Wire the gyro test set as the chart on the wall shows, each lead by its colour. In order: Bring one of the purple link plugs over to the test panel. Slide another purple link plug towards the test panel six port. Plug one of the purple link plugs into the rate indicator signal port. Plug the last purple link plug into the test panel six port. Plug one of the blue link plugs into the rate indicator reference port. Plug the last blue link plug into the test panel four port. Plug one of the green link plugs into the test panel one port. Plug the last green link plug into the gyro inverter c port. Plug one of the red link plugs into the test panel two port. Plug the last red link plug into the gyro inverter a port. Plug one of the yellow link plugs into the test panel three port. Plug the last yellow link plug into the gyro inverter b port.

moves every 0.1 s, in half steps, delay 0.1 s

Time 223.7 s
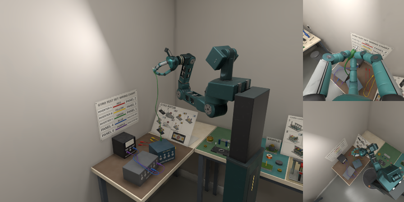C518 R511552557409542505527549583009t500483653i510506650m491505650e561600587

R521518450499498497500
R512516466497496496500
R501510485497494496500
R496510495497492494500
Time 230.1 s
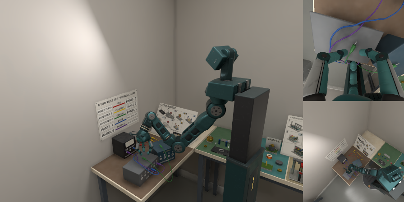C518 R485678519501600499577500564035t500474652i522513653m478513652e543668521

R505482496499504511500t500502500i498499500m502499500
R509464491501504523500i497498499m502499499
R513470489510496531500t500507498i491495497m508495497
R511486488524484531500t500503500i497498500m503498500
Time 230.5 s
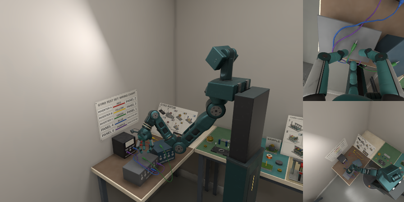C518 R486673518487599502577509564028t500477652i519511652m480511651e546671519

R508498489532476529500t500505498i494497498m506497498
R505500491537472527500t500499501i502501502m498501502
R506502494539470524500i502501501
R506502494540470522500
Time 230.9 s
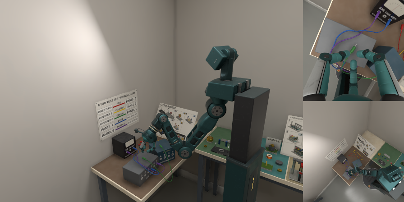C518 R487673517462589524559502581025t500479652i518510652m482510652e554677513

R506502494542470519500
R506502494543470517500
R506502494544470515500
R505502496543470512500
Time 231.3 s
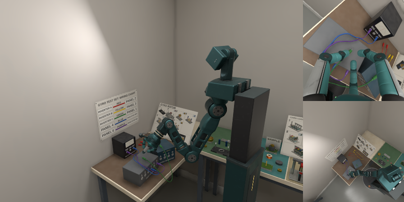C518 R488673516445573540540481589026t500479652i518511652m481511653e563681509

R505502496544470511500
R505502496545470509500
R505502496546470507500
R504504497547470505500
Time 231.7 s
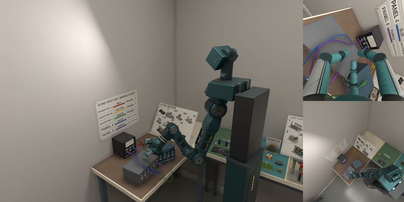C518 R488673515433557548525457587026t500479652i518511653m481511653e572684506

R504504497546470503500
R504502497547470501500
R504502497547470501500
R504502497547472501500
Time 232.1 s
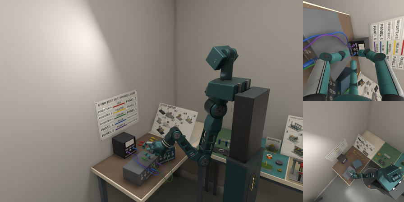C518 R489673515421539548508429570026t500479652i518511653m481511653e581686506

R503502499547472498500
R503502499548472496500
R503502499548472496500
R503502499549472495500
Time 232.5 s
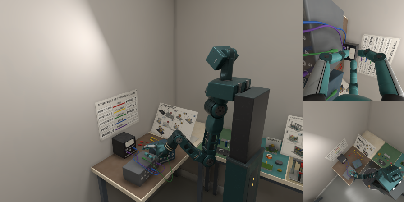C518 R489673514411523540493408538026t500479652i518511653m481511653e587687507

R504502497549472495500
R504502497548472492500
R503502499548474492500
R502502501548476492500
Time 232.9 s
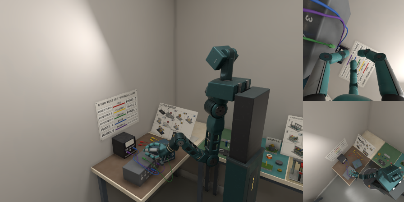C518 R489673514406516530485401506026t500479652i518511653m481511653e592687508

R503502499549474490500
R503500499549474490500
R502500501547476489500
R503500499548478488500
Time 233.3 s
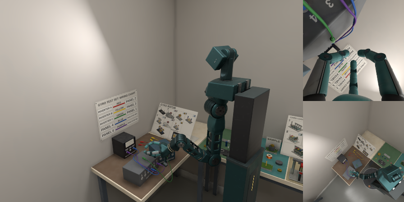C518 R490673513403515517480407468026t500479652i518511653m481511653e595687508

R501500498548478488500
R501500498549476486500
R502500501549478486500
R503500499549478486500
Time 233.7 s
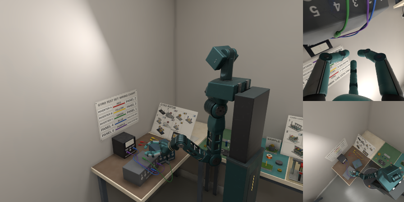C518 R490673513403522506481431431026t500479652i518511653m481511653e596687508

R501500498548478483500
R501500498548480483500
R499498497548480483500
R500500496547480480500
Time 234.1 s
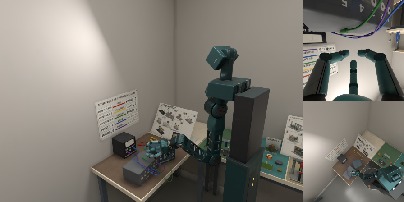C518 R491674512405532501485458411026t500479652i518511653m481511653e594687508

R501500498548482479500
R501500498548482479500
R499500497548482479500
R501502498547484478500
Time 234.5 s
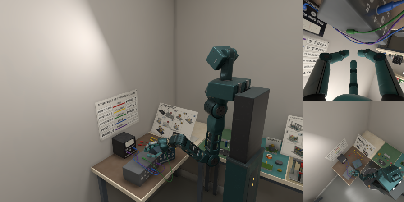C518 R491674512412548503496498400026t500479652i518511653m481511653e591687507

R502502496547486478500
R500500496547486476500
R500500496548486474500
R499502497547486473500
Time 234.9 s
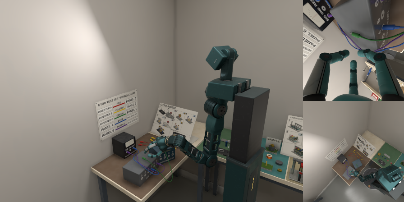C518 R491675512420559512507528404026t500479652i518511653m481511653e587687505

R499502497547488473500
R499502497547490473500
R498502495545490472500
R498504495546492470500
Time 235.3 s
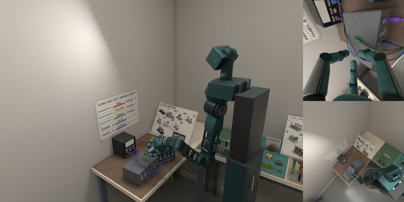C518 R491675511434569530525558422026t500479652i518511653m481511653e582686503

R499504497546492470500
R499506497544494469500
R496510498541496470500
R496514498535496474500
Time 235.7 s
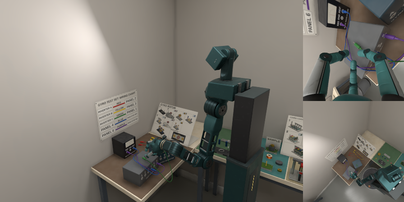C518 R491677511446569548540571442026t500479652i518511653m481511653e578685499

R495526502520498484500
R494532506508498493500
R496524507
hold
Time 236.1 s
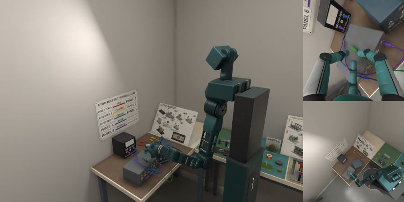C518 R491682512451568554547573450026t500479652i518511653m481511653e579685500

hold
hold
hold
R490506510
R480510521
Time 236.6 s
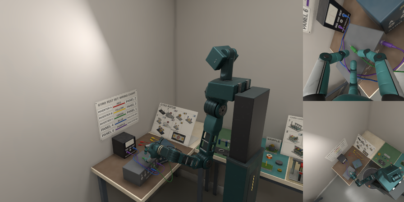C518 R490682513451568554547573450026t500479652i518511653m481511653e579685500

R476512528
R477512526
R483514518
R491516509
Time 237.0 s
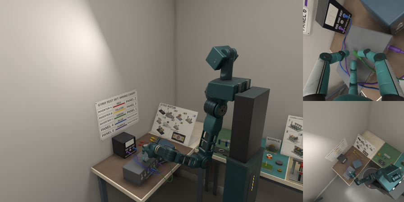C518 R485685518451569554547573450026t500479652i518511653m481511653e578685501

R496514503
R499510502i499499500m501499500
R499508502t500504499i495497498m506497498
R500508500t500502500i498499500m502499500
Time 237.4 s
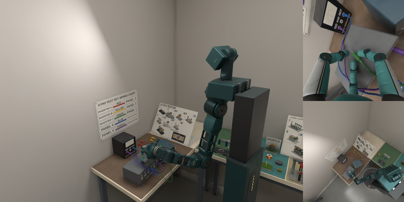C518 R485688518451568554547573450025t500479652i518510652m482511653e578685502

R500508500t500504499i495497498m506497498
R502508501t500510496i487493494m513493494
R502510501500498500500t500519490i477486485m523487485
Rt500524485i471483477m529483477
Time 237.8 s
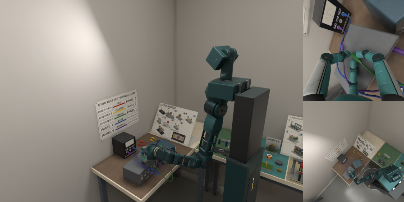C518 R485689518450568554547573450010t500487650i512507650m488507650e579685502

R500506500t500514492i475485481m525485481
Rt500502500i479488486m521488486
Rt500506497i472484477m528484477
Rt500510493i468482471m532482471
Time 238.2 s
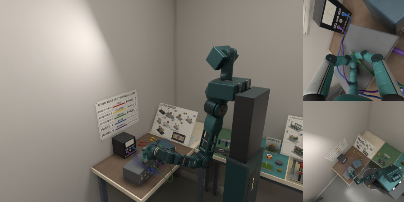C518 R485689518450568554546574451000t500499643i511506650m489506650e579685502

Rt500511492i467481470m533481470
hold
Rt500510493
hold
R500504500i467482470m533482469
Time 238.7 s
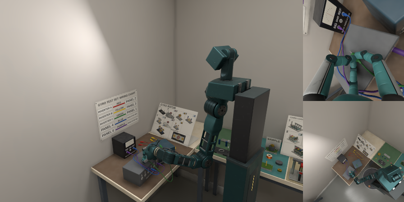C518 R485689518450568554546574451000t500500643i510506649m490506650e579685502

R500496500i467482470
R500486500i467482470
R500476500i467482470m533482470
R500470500i467482470m533482469
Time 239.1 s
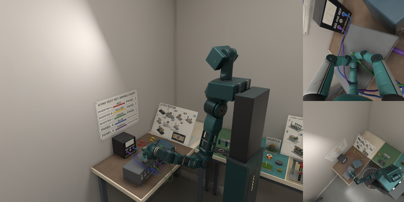C518 R485686518450568553547573451000t500500643i510506649m490506650e578685502

R500466500i467482470m533482469
R500470500i467482470m533482469
Rt500508494i467482469m533482469
R500496500i467482469m533482469
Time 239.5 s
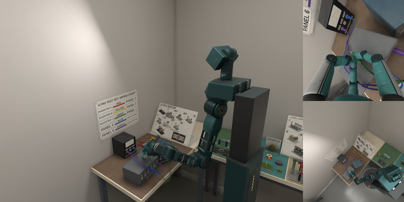C518 R485681518450568553547573450000t500500643i510506649m490506650e576685501

Ri467482469m533482469
Ri467483470m533482469
R504500493i467483470m534483469
R510498478t500508495i466483470m534483469
